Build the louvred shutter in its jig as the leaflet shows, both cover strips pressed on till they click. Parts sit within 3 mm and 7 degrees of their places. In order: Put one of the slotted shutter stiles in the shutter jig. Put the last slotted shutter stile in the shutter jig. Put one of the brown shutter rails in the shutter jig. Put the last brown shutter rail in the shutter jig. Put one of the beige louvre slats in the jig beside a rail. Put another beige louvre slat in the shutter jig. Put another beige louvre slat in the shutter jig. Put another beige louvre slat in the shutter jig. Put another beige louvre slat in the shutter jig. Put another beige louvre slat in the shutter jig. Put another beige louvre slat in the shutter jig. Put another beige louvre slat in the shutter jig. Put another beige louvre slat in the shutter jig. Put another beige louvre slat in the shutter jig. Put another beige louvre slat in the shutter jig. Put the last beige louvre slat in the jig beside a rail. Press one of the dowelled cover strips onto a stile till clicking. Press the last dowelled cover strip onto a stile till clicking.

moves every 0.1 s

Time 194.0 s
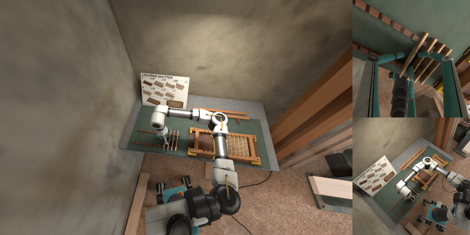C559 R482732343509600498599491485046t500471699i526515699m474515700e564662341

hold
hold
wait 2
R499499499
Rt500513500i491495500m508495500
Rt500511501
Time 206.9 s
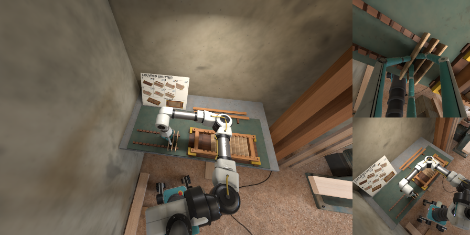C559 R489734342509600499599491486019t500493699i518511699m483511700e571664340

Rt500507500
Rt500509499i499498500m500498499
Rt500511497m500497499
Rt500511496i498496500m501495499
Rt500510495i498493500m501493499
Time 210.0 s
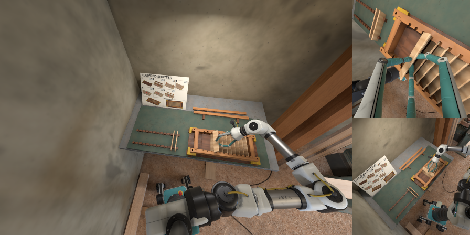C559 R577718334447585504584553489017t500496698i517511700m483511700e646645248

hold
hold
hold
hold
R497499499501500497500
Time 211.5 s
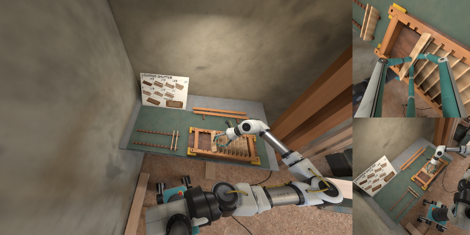C559 R574722335456590504589545489017t500496698i517511700m482511700e646645253

R494504498503502499500
R494504497503503499500
R494504497
R494504498
R494504499
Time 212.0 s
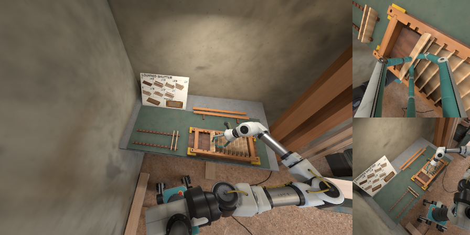C559 R572724335457590508589544487017t500496698i517511700m482511700e646645252

R494504500501500500500
R494504500
R494505500
R494505499
R494504499
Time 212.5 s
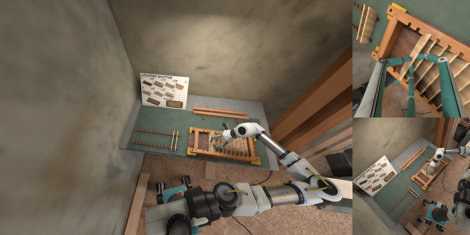C559 R570727335457590508589544488017t500496698i517511700m482511700e646645253

R495504499
R495504499
R494504500
R495503500
hold
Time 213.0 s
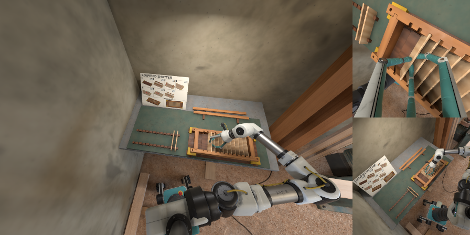C559 R568729336457590508589544488017t500496698i517511700m482511700e646646255

hold
hold
Rt500500501i500499499m500499499
R500498499m500499500
R501497498t500500499i501500500m499500500
R502495498t500500499m499500500
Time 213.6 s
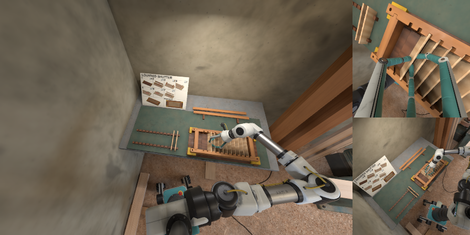C559 R569729336457590508589544488020t500494699i518512700m482511700e646646255

R507489498t500499499i502501500m498501500
R510482497t500499500i502501500m497501500
R507472497499500499500t500497500i504502500m496502500e501501491
R496466498499500497500t500485501i507503500m493504500
R469471501498500492500t500480501i510505500m490505500
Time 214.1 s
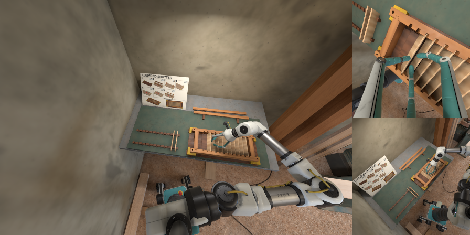C559 R571721335457590508589543488030t500488699i522514700m477514700e646646253

R443482504498500488500t500483501i506503500m493503500
R424491506497500485500i501500499m498501499
R416495507498500484500i497498499m502499499
R414497506498500484500t500499500m504498500
R414497505498501484500e437524613
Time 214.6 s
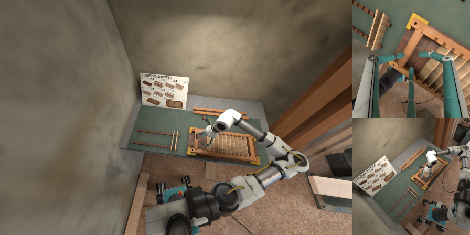C559 R545717337476597504596525487048t500471700i526515699m473516699e637656288

R413497505498501485500e421516608
R413497505498500484500e408508600
R413498505498500484500e399503587
R415500505498500484500
R424508504498500486500
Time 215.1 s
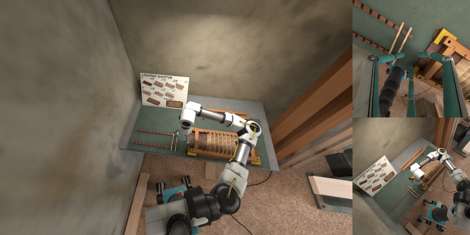C559 R512717340498600500599502486046t500471700i526515699m475515700e599660329

R438517502499500489500e422498535
R459523500500500493500e452495519
R478523500e476497508
R491517500e493500502
R498511499
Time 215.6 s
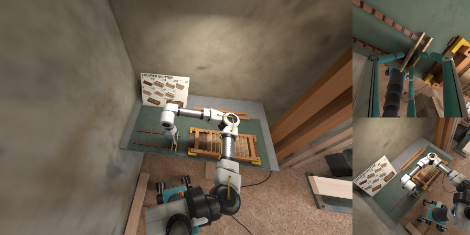C559 R497725341509600499599491485046t500471700i526515699m475515700e579658338

hold
R500502498
hold
R499500499
hold
hold
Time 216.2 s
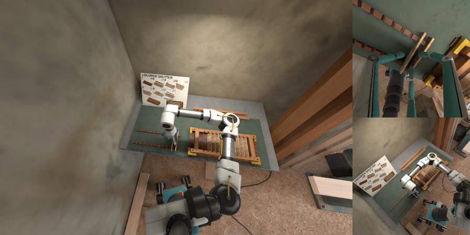C559 R496727341508600499599492486046t500471700i526515699m475515700e579659338

hold
R499506499
R499514499
R499519499500500499500
R499519499
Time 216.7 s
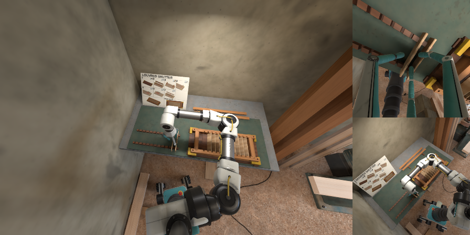C559 R496731341509600499599491486046t500471700i526515699m475515700e578661338

R499513499
hold
R499501499500500500500
hold
hold
Rt500511501i492495500m508495500
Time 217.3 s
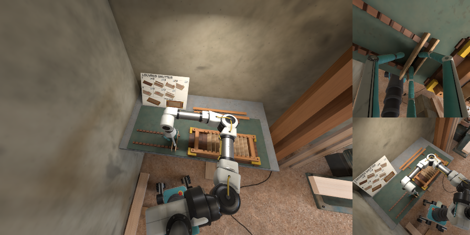C559 R496734341509600499599491486046t500471700i525515699m475515700e578663338

hold
Rt500512500
Rt500514498
Rt500514498
hold
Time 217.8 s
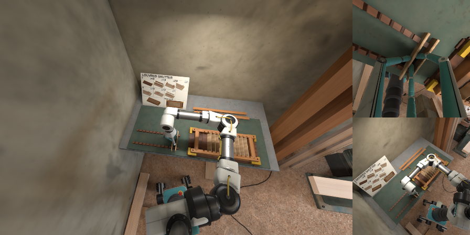C559 R496734341509600499599491486019t500493699i518511699m483510700e578663338

Rt500505500
Rt500507499i499498500
Rt500509498i499497500m501498499
Rt500510497i498496500m501497499
Rt500510496i498494500m501495498
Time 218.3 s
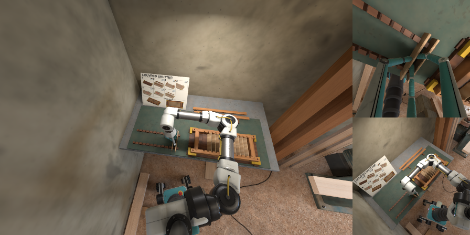C559 R496734341509600499599491486018t500496699i518512700m483512700e578663338

Rt500510495i497492499m501493498
Rt500509494i497491498m501491498
hold
hold
R500489499
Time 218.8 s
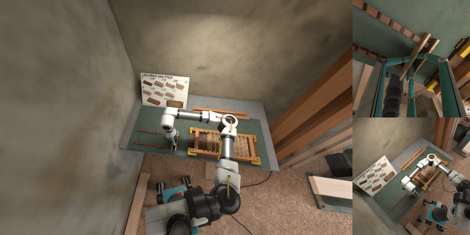C559 R496734341509600499599491486017t500495698i517510700m482510699e578663338

R500478499
R501462499
R505453498500500501500
R523454497500500505500
R543461495501499509500
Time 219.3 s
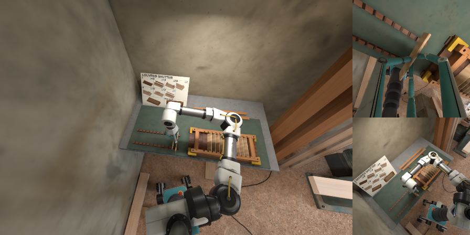C559 R501719340506600499599494486017t500495698i517510700m482510699e582656337

R565475493501499514500
R578486493501499516500
R585495492501500517500
R586498492501500518500
R586499491501499518500
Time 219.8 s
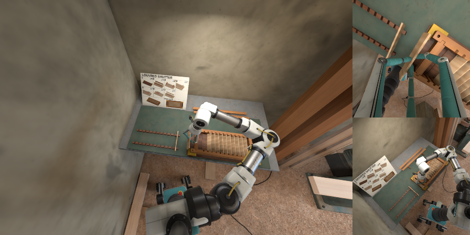C559 R530714338482598501597518487017t500495698i517510700m482510699e621657311

R586498491501499518500
R586498491502499517500
R584499492502500517500
R579501493502500516500e527477400
R569504495502500515500e514482422
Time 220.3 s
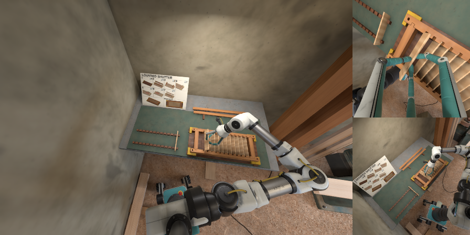C559 R562714336458591502590542488017t500495698i517510700m482510699e644649266

R545509497501500512500
R522514499501500507500
R504513499
R497509500
hold
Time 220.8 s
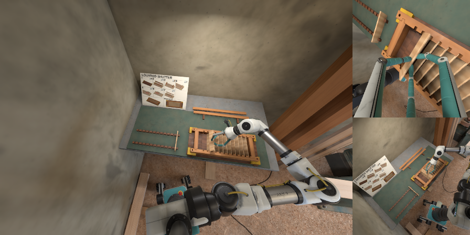C559 R570719335451587503586549489017t500495697i517510700m482510699e646647254

R497501499500500500500
R498500499
hold
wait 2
R498500499501500500500
R496501499502500498500
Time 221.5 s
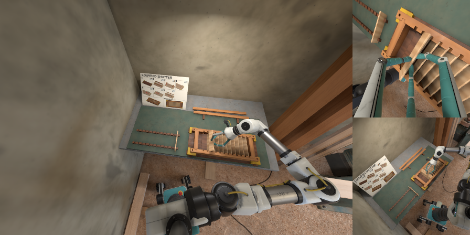C559 R569719336451587503586549489017t500495697i517510700m482510699e646647254

R495502499
R494503499
R495503500501500499500
R495503501
R496502501
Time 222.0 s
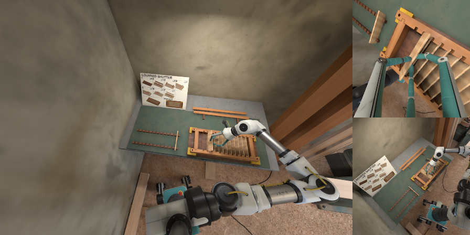C559 R568721336452588505587548490017t500495697i517510700m482510699e646647255

R496503500
R495503499501502500500
R494504497503503499500
R494504497503503499500
R494504497
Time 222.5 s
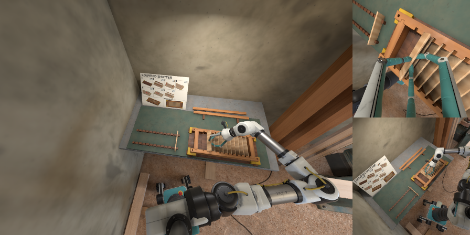C559 R566723336453588508587548488017t500495697i517510700m482510699e646647255

R494504498
R494504500501500500500
R494504500
R494504500
R494504499
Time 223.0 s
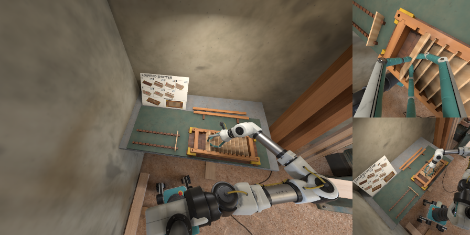C559 R564725336453588509587548489017t500495697i517510700m482510699e646647256

R494504499
R495504499
R495505500
R494505500
R494505500
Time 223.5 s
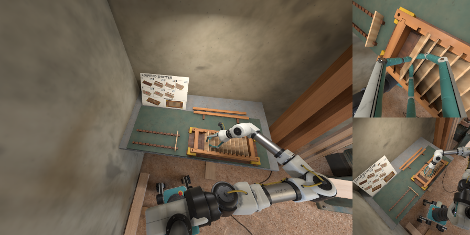C559 R562728337453588509587548489017t500495697i517510700m482510699e646648257

R495503499
hold
hold
hold
R499498499t500501501i501500500m500500501
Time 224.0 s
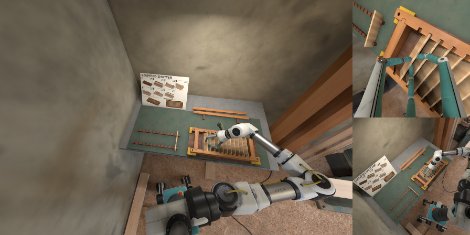C559 R561729337453588509587548489017t500495698i517510700m482510699e645648258

Rt500501500i500499500m500500501
R501497499t500499500i501500500m499500500
R502495499i501500500m499500499
R507489498t500499499i502501500m498501499
R510482497t500498500i503501500m497501500
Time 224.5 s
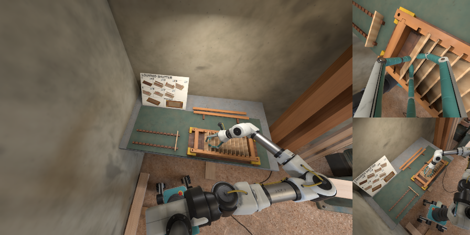C559 R563727336453588509587548488022t500492698i519512700m481511699e646648257

R508472497500500498500t500489500i506503499m493504500
R497465498499500496500t500480501i510505499m489506500
R470470500498500490500t500482501i507503500m492505500
R443481502497500485500i503501500m497502500
R424491505496500481500i498499500m501499500
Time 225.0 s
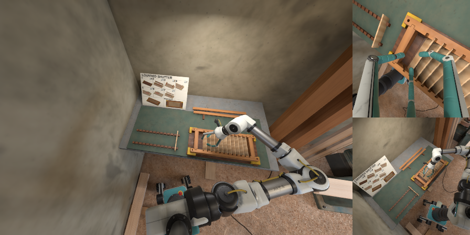C559 R554717337463593507592537488049t500472699i527516700m471517699e644649265

R416495506496501480500i498499500m503498500e456528619
R414496506497501479500m503498500e435522625
R414496505498501479500t500499500e417512620
R413497505497500479500e401505610
R415500504497500480500
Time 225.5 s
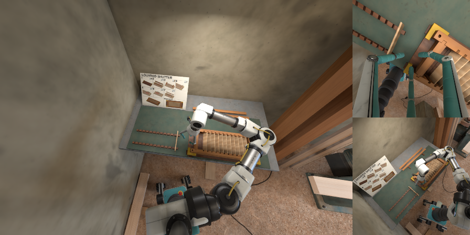C559 R522717339491600501599509486046t500471699i526515700m474515699e617658315

R424508503498500482500
R437517501498500485500
R459523500499500490500
R478523499
R492517499
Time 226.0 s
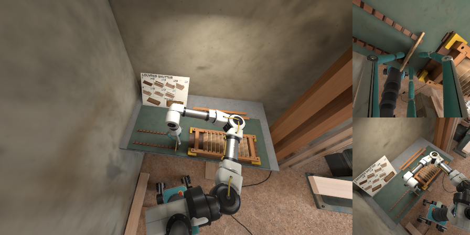C559 R504725340509600498599491486046t500471699i526515700m474515699e587660335

R498510498
R499505499
hold
R499501499
hold
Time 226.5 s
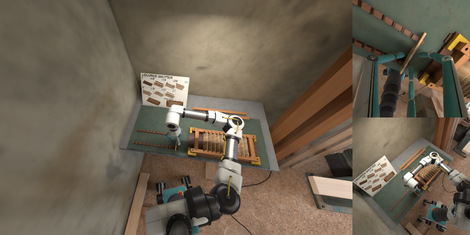C559 R504727340508600499599491486046t500471699i526515700m474515699e586661336

hold
hold
R499506499
R499514499
R499519498
R499519498
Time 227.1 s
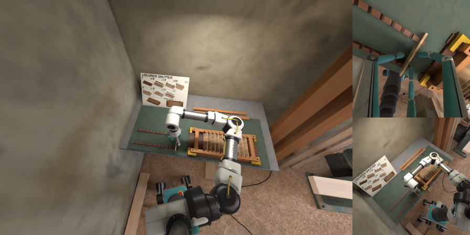C559 R504731340508600499599491486046t500471699i526515700m474515699e586663335

R499513498
hold
hold
hold
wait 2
R499499499t500512500i492495500m509495500
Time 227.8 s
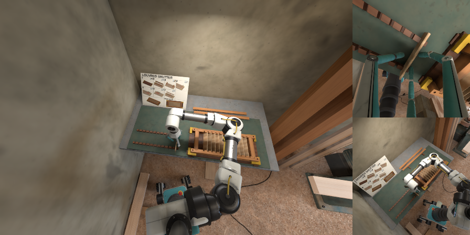C559 R503734340508600499599491486046t500471699i526515700m474515699e586665335

Rt500510502
Rt500510501i493496500
Rt500512500
Rt500515498
hold
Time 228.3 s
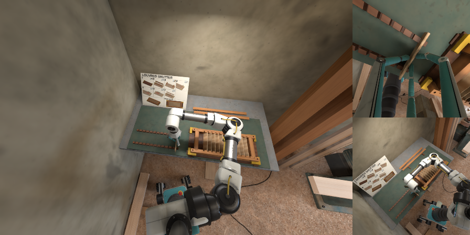C559 R503734340508600499599492486020t500491700i517510700m483510699e586665335

hold
Rt500506499i500499500m499499501
Rt500509498i500498500m499498501
Rt500510497i500497499m499497501
Rt500511496i500495499m500495500
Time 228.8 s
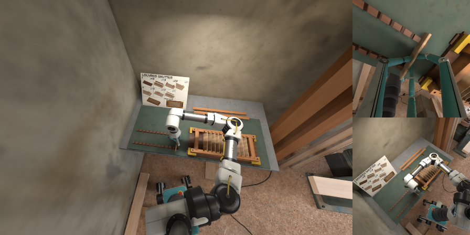C559 R503734340508600499599492486018t500496699i518512700m482512700e586665335

Rt500510495i499493498m500494499
Ri499491499m501492498
hold
hold
R499489499
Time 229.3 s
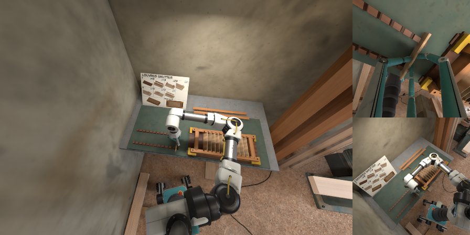C559 R503734340508600499599492486017t500496698i518511700m483511700e586665335

R500478499
R500463499
R505453498501501501500
R522453497501500505500
R543460496501500510500
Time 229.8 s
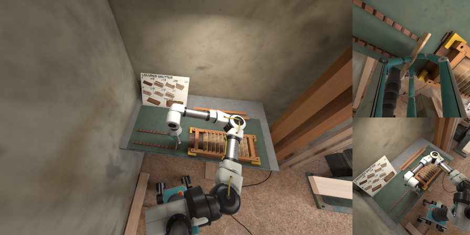C559 R506721339507600499599493485017t500495699i518510700m483511700e589659335

R565474495501500516500e594493445
R578486494502500519500e609497421
R585495493502499521500e610498398
R586498493502499521500e599494383
R586498493502499521500e582484374
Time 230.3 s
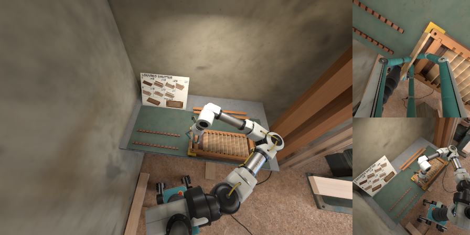C559 R533714337480598502597520487017t500495699i518510700m483511700e628657303

R584498494502500521500
R578500494502500520500
R568503495502500518500
R545509497502500513500
R522514500501500508500
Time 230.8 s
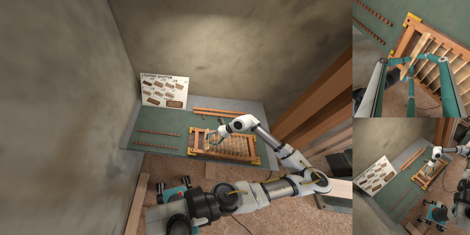C559 R561715336455589504588545488017t500495698i518510700m483511700e645648261

R504513501501500504500
R498509501
R497504499
R497501498
hold
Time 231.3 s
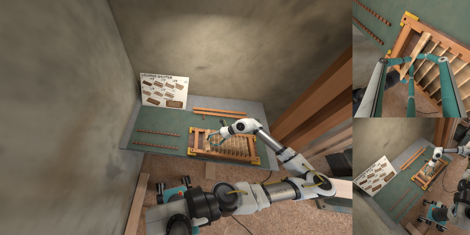C559 R562719336451587504587549488017t500495698i518510700m483511700e645648258

hold
R499499499
R499499499
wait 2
R499499499500500501500
R498500499499500503500
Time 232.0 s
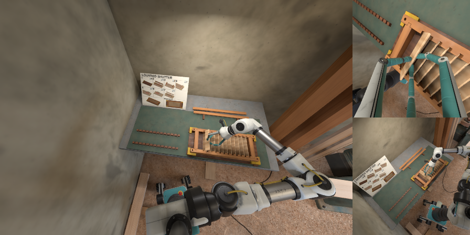C559 R562719337451587504586549488017t500495698i518510700m483511700e645648259

R498501499
R497502499
R496503499
R496503499
R496503500
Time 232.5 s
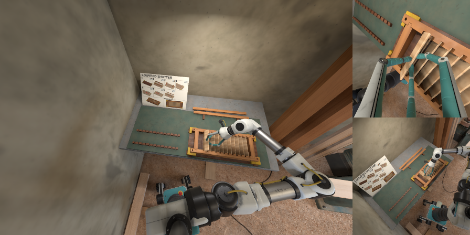C559 R561720337449586504585551488017t500495698i518510700m483511700e645648259

R496502501
R496503501
R495503501500501500500
R495503499501502500500
R494503498503502500500
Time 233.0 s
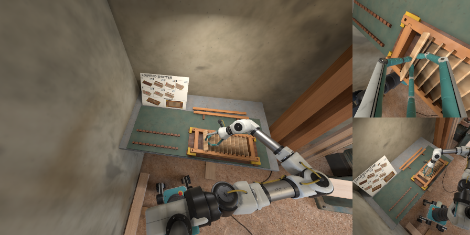C559 R559722337449586505585551487017t500495698i518510700m483511700e645648260

R494504497503502500500
R494504497503502500500
R495504498
R495504499
R494504499
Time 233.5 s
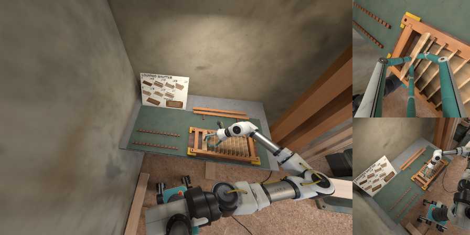C559 R558724337449586508585551486017t500495698i518510700m483511700e645648259

R494505499
R494505500
R494505500
R494505500
R494505499
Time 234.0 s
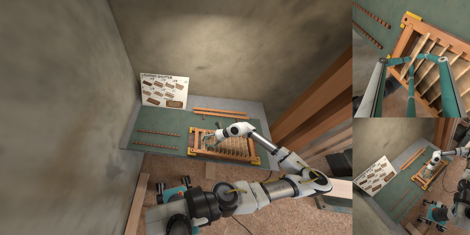C559 R555727337449586508585551487017t500495698i518510700m483511700e645649261

R494504499
R494504499
hold
R497501499
hold
hold
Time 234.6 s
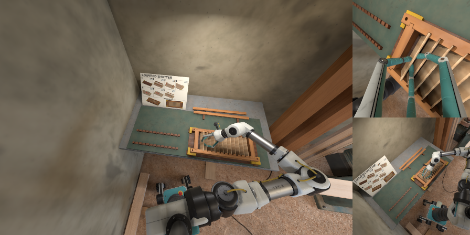C559 R554729338449586508585551486017t500495698i518510700m483511700e645649263

Rt500501500i499500500m500499500
R500498499t500501500i499500500m500499500
R500497499t500499500i501500500m499500500
R502495499i502500500m498501500
R507489498t500499499i503501500
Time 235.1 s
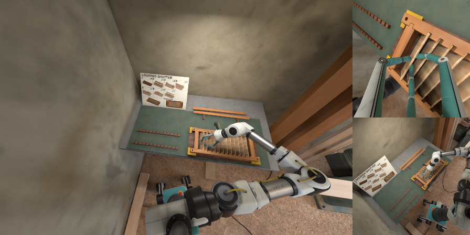C559 R554728337449586508585551487020t500493699i518511700m482512700e645649263

R513481498500501500500t500498500i503501500m497501500
R520473504498505499500t500490500i506503500m494503500
R525468512496511497500t500481501i509505500m490505500
R528475527493521495500t500478501i512507500m487507500
R531484540491529493500i507504499m492504499
